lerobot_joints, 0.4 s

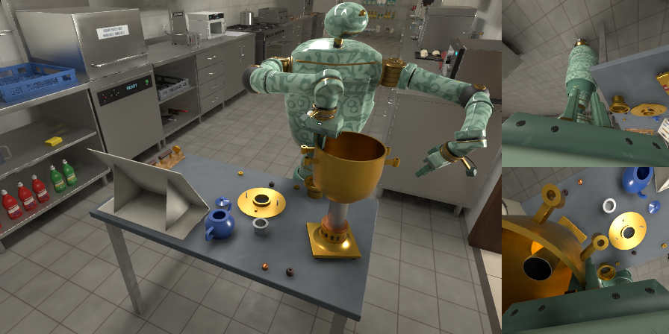R joints 105 20 -87 74 136 -121 126, 562 -113 343, -1 -2 -100, -52 -86 2, 3. L joints 88 56 -91 88 149 -114 102, 434 299 206, -42 -26 -87, 54 -84 -1, 21. Torso joints 316. Base. Camera 1390 -265 788, -85 -6 -52, -7 100 0
{"right_j1.pos": 105.2, "right_j2.pos": 20.1, "right_j3.pos": -87.5, "right_j4.pos": 73.5, "right_j5.pos": 136.2, "right_j6.pos": -121.2, "right_j7.pos": 126.4, "right_grip.pos": 2, "left_j1.pos": 87.8, "left_j2.pos": 55.6, "left_j3.pos": -91.5, "left_j4.pos": 87.9, "left_j5.pos": 149.1, "left_j6.pos": -114.2, "left_j7.pos": 101.7, "left_grip.pos": 19, "t1.pos": 316.4, "forward.pos": 0.0, "left.pos": 0.0, "turn_left.pos": 0.0}

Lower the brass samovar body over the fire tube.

{"right_j1.pos": 93.6, "right_j2.pos": 21.8, "right_j3.pos": -84.0, "right_j4.pos": 76.5, "right_j5.pos": 122.8, "right_j6.pos": -113.8, "right_j7.pos": 122.7, "right_grip.pos": 0, "left_j1.pos": 86.9, "left_j2.pos": 55.2, "left_j3.pos": -91.5, "left_j4.pos": 87.0, "left_j5.pos": 148.8, "left_j6.pos": -113.8, "left_j7.pos": 100.8, "left_grip.pos": 19, "t1.pos": 321.7, "forward.pos": 0.1, "left.pos": 0.1, "turn_left.pos": 0.0}
